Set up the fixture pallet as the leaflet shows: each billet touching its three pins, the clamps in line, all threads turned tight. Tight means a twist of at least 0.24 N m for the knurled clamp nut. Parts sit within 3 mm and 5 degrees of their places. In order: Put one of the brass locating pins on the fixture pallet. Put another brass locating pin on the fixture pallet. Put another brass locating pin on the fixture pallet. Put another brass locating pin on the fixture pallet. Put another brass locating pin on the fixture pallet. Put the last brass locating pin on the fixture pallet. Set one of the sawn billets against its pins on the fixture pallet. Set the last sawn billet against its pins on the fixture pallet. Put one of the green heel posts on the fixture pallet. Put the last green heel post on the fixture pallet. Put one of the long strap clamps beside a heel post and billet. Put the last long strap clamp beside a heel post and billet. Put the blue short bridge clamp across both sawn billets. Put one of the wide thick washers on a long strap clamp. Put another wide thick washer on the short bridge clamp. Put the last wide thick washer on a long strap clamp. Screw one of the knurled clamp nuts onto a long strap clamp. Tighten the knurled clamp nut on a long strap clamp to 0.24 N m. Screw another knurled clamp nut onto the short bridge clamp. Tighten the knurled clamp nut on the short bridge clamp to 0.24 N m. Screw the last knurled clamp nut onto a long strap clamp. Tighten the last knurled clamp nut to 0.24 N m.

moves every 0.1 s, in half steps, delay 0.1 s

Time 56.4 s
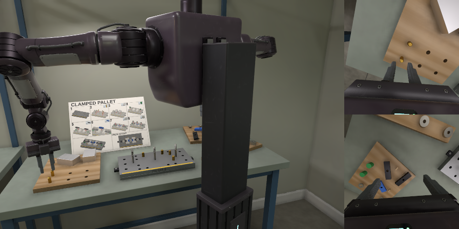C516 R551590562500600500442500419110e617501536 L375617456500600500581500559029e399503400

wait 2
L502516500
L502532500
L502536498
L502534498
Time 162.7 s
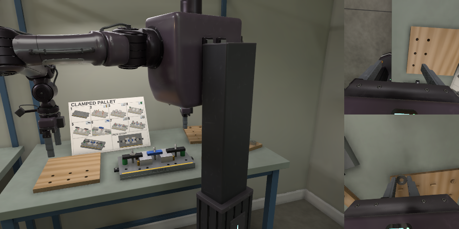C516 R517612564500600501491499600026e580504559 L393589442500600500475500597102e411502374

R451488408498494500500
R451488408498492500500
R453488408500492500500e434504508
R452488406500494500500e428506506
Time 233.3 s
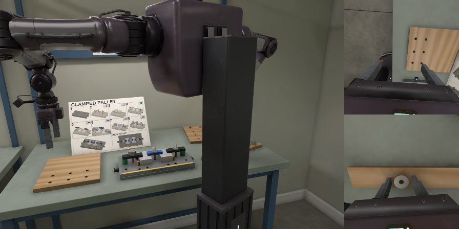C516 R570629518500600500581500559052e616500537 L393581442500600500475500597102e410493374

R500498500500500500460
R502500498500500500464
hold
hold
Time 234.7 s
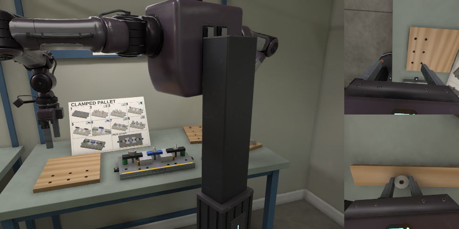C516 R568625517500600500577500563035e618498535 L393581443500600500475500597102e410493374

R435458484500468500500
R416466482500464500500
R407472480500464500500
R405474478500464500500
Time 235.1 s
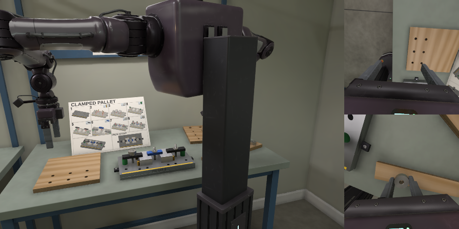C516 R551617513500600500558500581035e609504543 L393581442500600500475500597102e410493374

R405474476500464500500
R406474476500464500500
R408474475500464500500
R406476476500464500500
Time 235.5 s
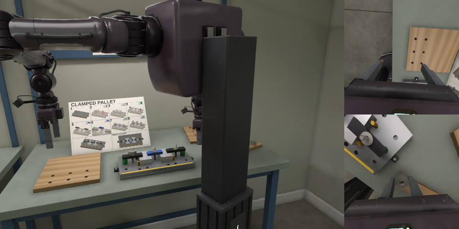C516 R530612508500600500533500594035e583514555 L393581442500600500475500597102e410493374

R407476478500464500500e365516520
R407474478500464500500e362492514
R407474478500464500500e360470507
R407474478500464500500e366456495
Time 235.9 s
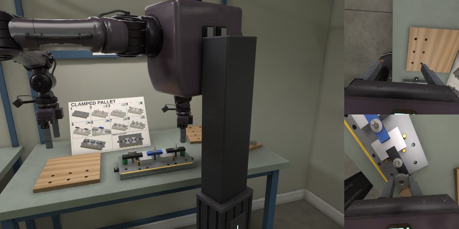C516 R509606504500600500506500600035e553513558 L393581442500600500475500597102e411493374

R409474477500464500500e382456485
R411474477500464500500e401464479
R413480478500464502500e407462469
R426498482498464502500e423468468
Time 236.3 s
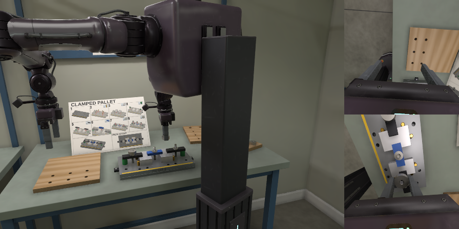C516 R488602499500600500479500598035e529504553 L393581442500600500475500597102e411493374

R446518485498464500500e447490473
R470532492500470500500e469512480
R489536496500480502500
R500524500500490502500
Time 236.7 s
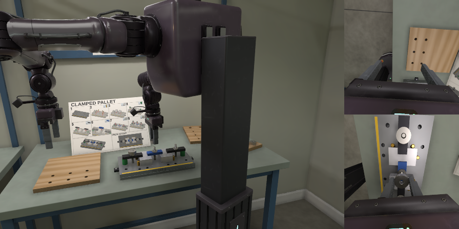C516 R480608497500600500458500591035e521505548 L393582442500600500475500597102e411493374

hold
hold
hold
R503498497500492500500
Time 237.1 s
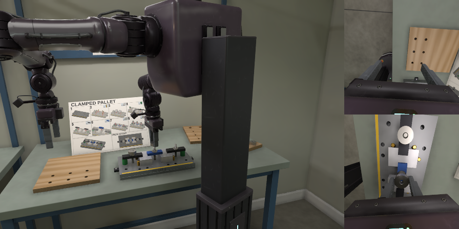C516 R480609497500600500456500590035e521505548 L393581442500600500475500597102e411493374

R504500499500484500500
R502502500500482500500
R502500500500482500500
R504500499500478500500
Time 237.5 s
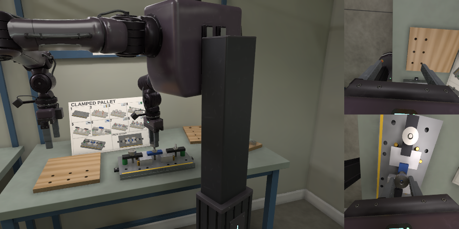C516 R480609497500600500445500584035e520505548 L393581442500600500475500597102e411493374

R504502499500474500500
R502508500500480500500
R502512500498490500500
R504518499498496500500
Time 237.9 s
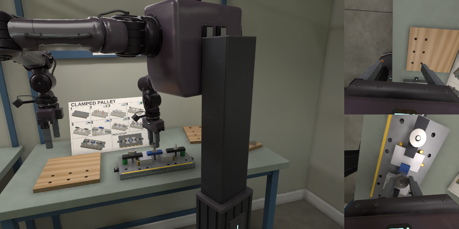C516 R480611497500600500434500575035e519504547 L393581442500600500475500597102e411493374

R504520499500498502500
R502514500
hold
hold
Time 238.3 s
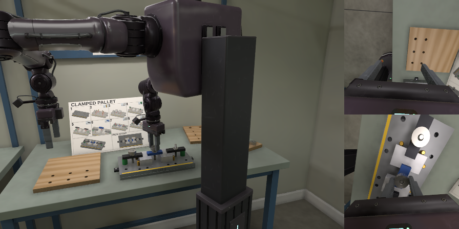C516 R480614497500600500433500574035e519506547 L393581442500600500475500597102e411493374

hold
R504500499500546500500
R504502499500590500500
R504502499500606500500
R504502499500606500500
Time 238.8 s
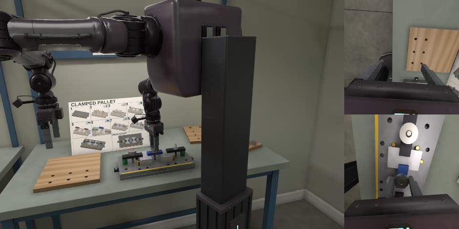C516 R480614497500600500470500595035e522511548 L393581442500600500475500597102e411493374

R504502499500606500500
R504502499500608500500
R504502499500608500500
R504502499500606500500e512520499
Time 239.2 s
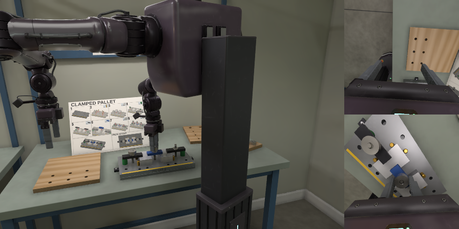C516 R480614497500600500548500588035e527519548 L393581442500600500475500597102e411493374

R504502499500608500500e500504498
R504502499500608500500e500504498
R504502499498606500500e500502498
R504502499500606500500e500504498
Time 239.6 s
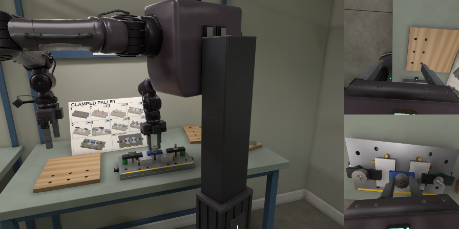C516 R480614497500600500597500526035e527519547 L393581442500600500475500597102e411493374

R504502499500608500500e498500498
R504502499500608500500e500502498
R504502499500606500500e498500498
R504502499500606500500e500504500
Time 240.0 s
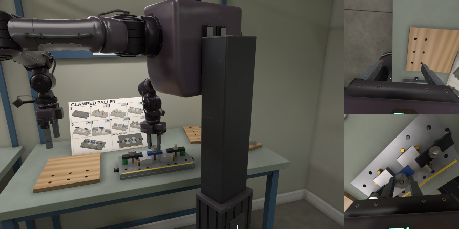C516 R480614497500600500585500448035e527520547 L393581442500600500475500597102e410493374

R502502500500608500500e498502498
R502502500500608500500e500502498
R502502500500606500500e498500498
R502502500500608500500
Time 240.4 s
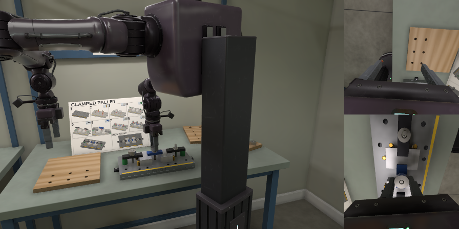C516 R480614497500600500522500402035e527520547 L393581442500600500475500597102e410493374

R502502500500608500500e511522495
R504502499500600500510
R504502499500562500509
R504502499500522500500
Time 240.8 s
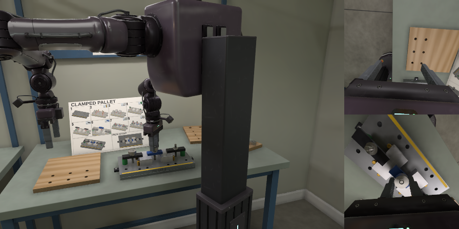C516 R480614497500600500450500413035e530524547 L393581442500600500475500597102e410493374

hold
R502500500
hold
R502498500500492500500
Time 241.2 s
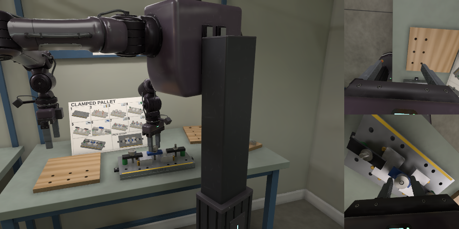C516 R480615497500600500447500415044e530525546 L393581442500600500475500597102e411493374

R504498499500454500500
R504498499500414500500e485474505
R502498500500396502500
R502498500500392502500
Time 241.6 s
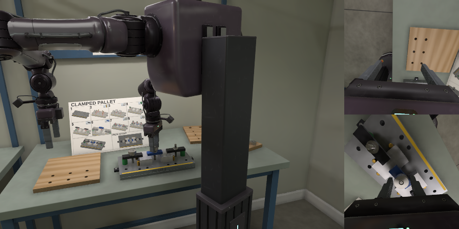C516 R480614497500600500488500401044e528520547 L393581442500600500475500597102e410493374

R502500500500390500500e478466503
R502500502500390500500
R504498499500392500500
R504498499500392500500e475462497
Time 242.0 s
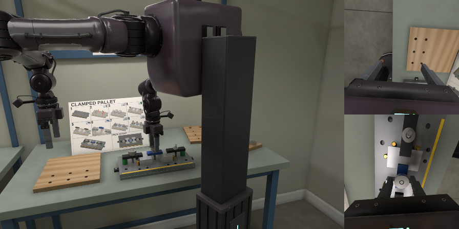C516 R480615497500600500566500424044e523513548 L393581442500600500475500597102e410493374

R502498500500392500500
R502498500500392500500
R502498500500390500500
R504500499500390500500e475462491
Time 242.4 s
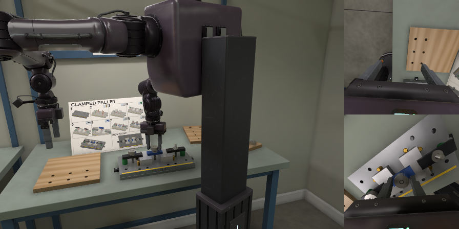C516 R480615497500600500600500497044e518505546 L393581442500600500475500597102e411493374

R504500501500392502500
R502498500500392502500
R502498500500392500500
R504498499500392500500e490488492
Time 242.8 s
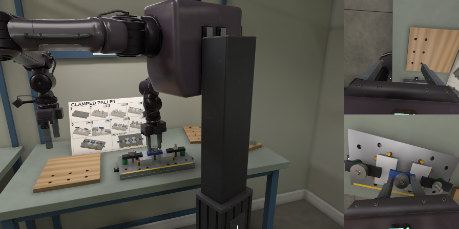C516 R480615497500600500569500572044e513497544 L393581442500600500475500597102e411493374

R504498499500392500500e500504498
R504500499500392500500e503504503
R502500502500390500500e500502500
R502498502500390500500e498496498
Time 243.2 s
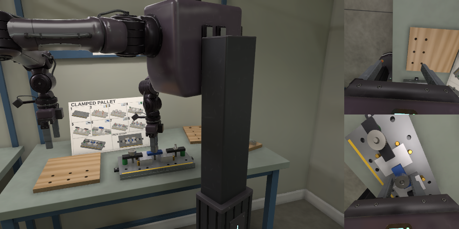C516 R480615497500600500493500600044e513498544 L393581442500600500475500597102e410493374

R504500499500392500500e498498498
R503500497500392500500e500500502
R502498500500390500500e500498502
R502498500500390500500e500502500
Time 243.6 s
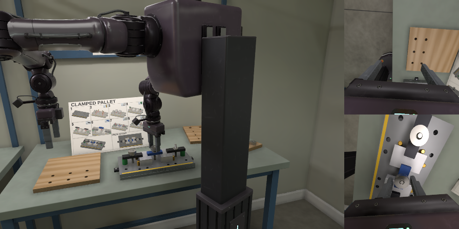C516 R480615497500600500422500562044e513497544 L393581442500600500475500597102e411493374

R502500500500392500500e498500498
R502500500500392500500e498498498
R504498499500392500500
R504498499500398500500
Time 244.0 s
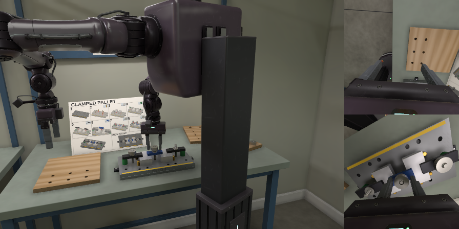C516 R480614497500600500401500484044e512496543 L393581442500600500475500597102e410493374

R502500502500436500500
hold
R502498500500498500500
R504498499500500500460
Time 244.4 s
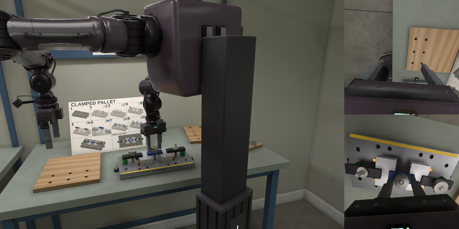C516 R480615497500600500415500448044e510493541 L393581442500600500475500597102e410493374

R504498499500500500460
R504500499500500500460
R502500500
hold
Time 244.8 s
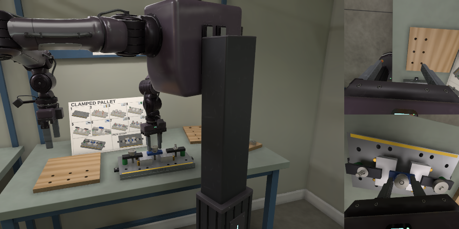C516 R480615497500600500415500448035e510493541 L393581442500600500475500597102e410493374

R502498500500500502465
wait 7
R502496502
hold
hold
R502496502500546500500
R502496500500592500500
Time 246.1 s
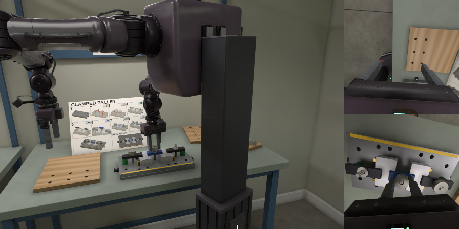C516 R480615497500600500413500452034e511494542 L393581442500600500475500597102e410493374

R502496502500606500500
R502496502500606500500
R502496502500606502500
R502496500500606502500
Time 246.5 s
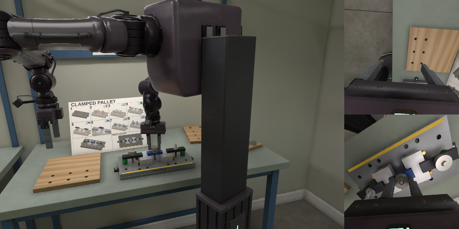C516 R480615497500600500404500530034e516503546 L393581442500600500475500597102e410493374

R502498500500606500500
R502498500500606500500
R502498500500606500500
R504498499500606500500
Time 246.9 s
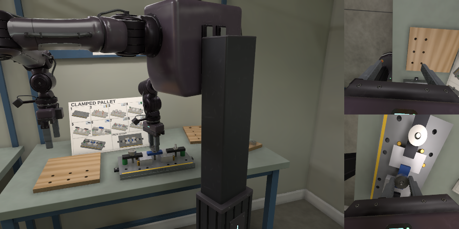C516 R480615497500600500455500590034e522511547 L393581442500600500475500597102e410493374

R504498499500606500500
R504498499500606500500
R504498499500606500500
R504498499500606500500
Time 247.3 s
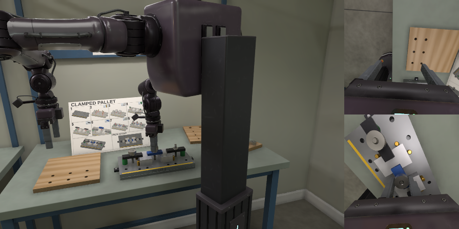C516 R480615497500600500534500594034e527518547 L393581442500600500475500597102e410493374

R504498499500608500500e502506500
R504498499500608500500
R504498499500606500500e494496499
R504498499500606500500
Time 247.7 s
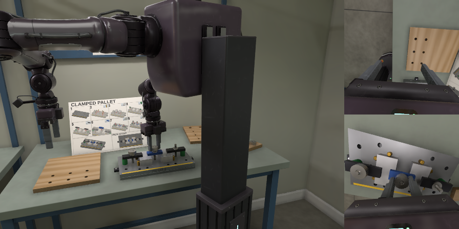C516 R480615497500600500592500539034e528520548 L393581442500600500475500597102e411493374

R504498499500606500500e496496499
R502498500500606500500e498498498
R502498500500606500500e493496497
R502498500500608500500e498502498
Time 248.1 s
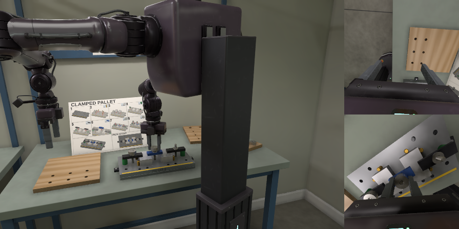C516 R480615497500600500592500460034e527520547 L393581442500600500475500597102e411493374

R502498500500606500500e496498499
R502498500500606500500e502502502
R502498500500606500500e498498500
R502498500500608500500e502504500
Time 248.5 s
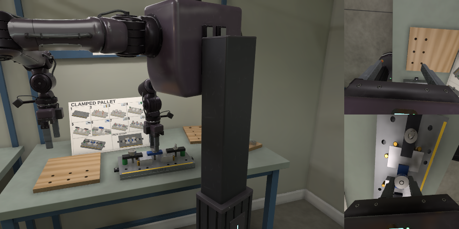C516 R480615497500600500535500406034e527520547 L393581442500600500475500597102e411493374

R502498500500608500500e498498500
R502498500500600500510e500500500
R502498500500560500500
R502498500500520500500
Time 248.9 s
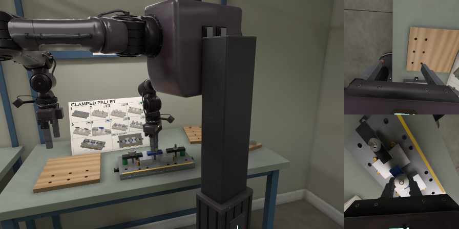C516 R480615497500600500461500408034e528521547 L393581442500600500475500597102e410493374

hold
hold
R504498499
R504498499500492502500
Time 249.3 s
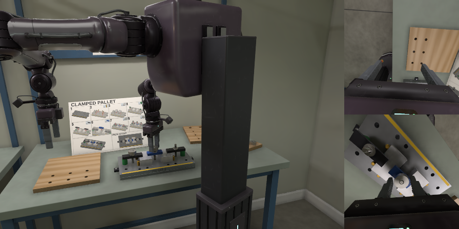C516 R480615497500600500458500409044e528521547 L393581442500600500475500597102e410493374

R504498499500454502500
R504500499500414500500e482474502
R502500500500396500500
R502498502500392500500
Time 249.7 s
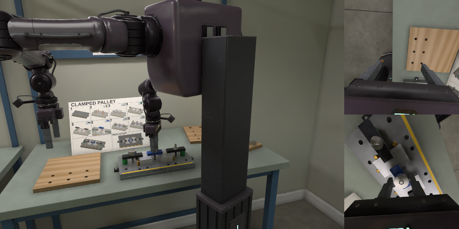C516 R480615497500600500501500400044e525517548 L393581442500600500475500597102e411493374

R502498500500390500500e477464499
R504498499500390500500
R504498499500390500500
R502498500500392500500e474462494
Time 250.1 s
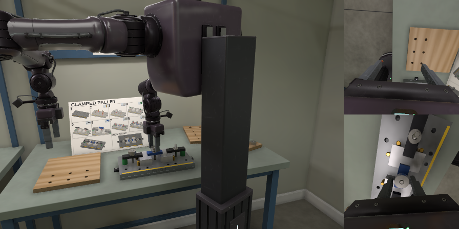C516 R480615497500600500575500434044e521509547 L393581442500600500475500597102e410493374

R502498500500392500500
R502498500500392500500
R502498500500392500500e475460489
R504500499500390500500
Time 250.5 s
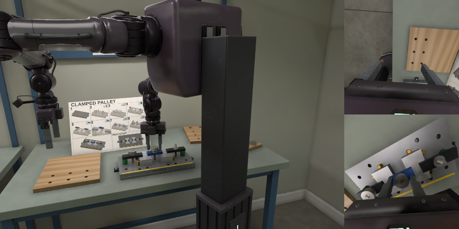C516 R480615497500600500599500511044e515501545 L393581442500600500475500597102e411493374

R504500499500390500500e486478493
R504498499498392500500e495490497
R504498501498392500500e500496500
R502498502500392502500e502502502
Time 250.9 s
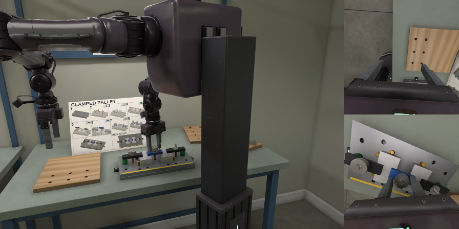C516 R480615497500600500559500581044e513497544 L393581442500600500475500597102e411493374

R502500500500392502500e497502497
R503500497500390500500e498500498
R502498500500392500500e502506502
R502498500500392500500e498498498
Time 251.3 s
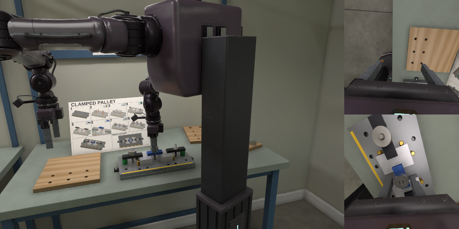C516 R480615497500600500480500598044e513498544 L393581442500600500475500597102e411493374

R504500499500392500500e495494497
R504500499500390500500e503502503
R502500500500390500500e498500498
R502498500500392500500e498496500
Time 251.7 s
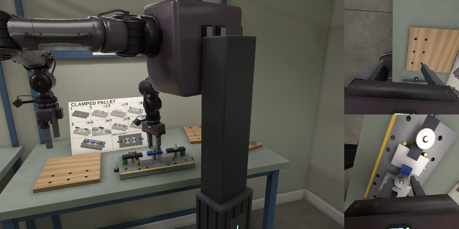C516 R480615497500600500414500551044e513497543 L393581442500600500475500597102e410493374

R502498500500392500500e503502503
R502498500500392500500
R502498500500390500500
R504498499500398500500
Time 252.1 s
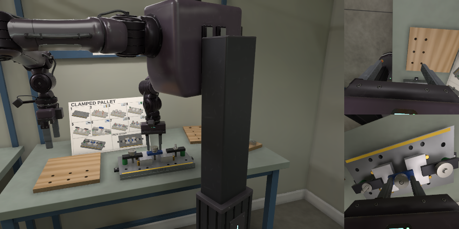C516 R480615497500600500404500471044e510494542 L393581442500600500475500597102e411493374

R504500499500438500500
hold
R502498502500498500500
R502498502500500500460
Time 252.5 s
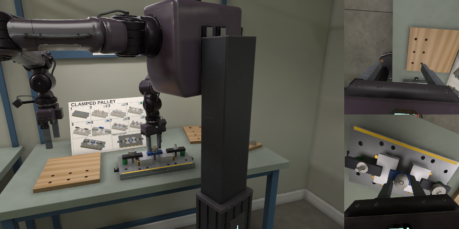C516 R480615497500600500422500437044e509491540 L393581442500600500475500597102e410493374

R502500500500500500460
R504500499500500500460
R504498499500500500462
hold
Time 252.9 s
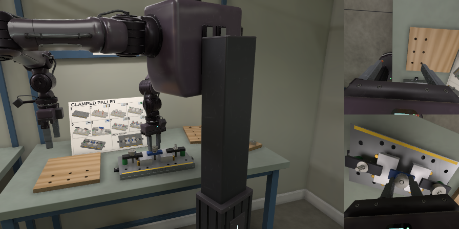C516 R480615497500600500422500437035e508491540 L393581442500600500475500597102e411493374

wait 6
R506498499
hold
hold
R506498499500546500500
R506498499500592500500
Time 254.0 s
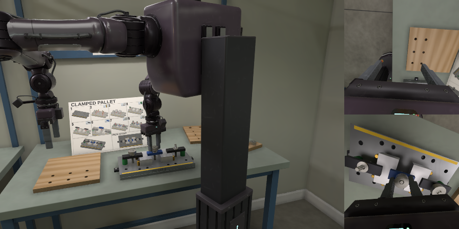C516 R480615497500600500414500448035e509493541 L393582442500600500475500597102e411493374

R504498499498608500500
R504498499498610500500
R504498499500610500500
R504498499500608500500
